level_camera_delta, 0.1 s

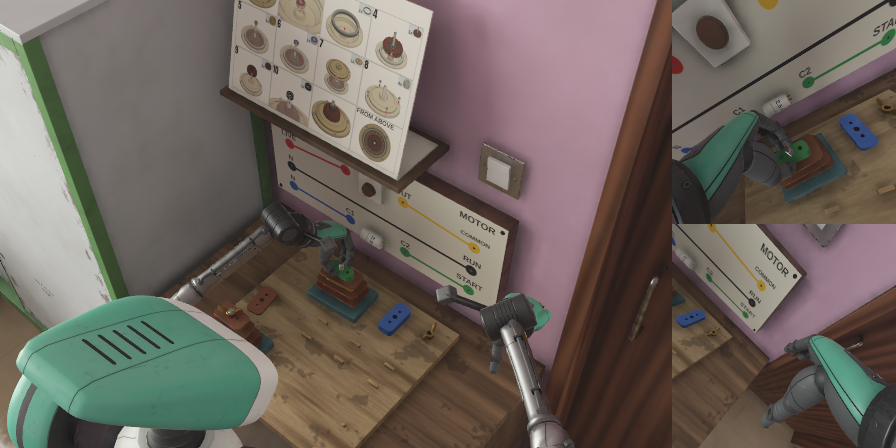R 250 1112 789, 0 100 0, 48 0 88, 96, tips 15 -12 123, 21 106 124, 4 106 125, -13 107 122, -28 104 102. L -35 1272 1101, 15 98 -10, -63 2 -77, 19, tips 14 -27 124, 24 -61 125, 5 -61 125, -10 -43 56, -22 -42 51. Base. Camera 1385, -2 72 69, 100 3 0

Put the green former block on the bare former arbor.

L500499500500500500485t501491498i499503499m500505498r500500500l500500500
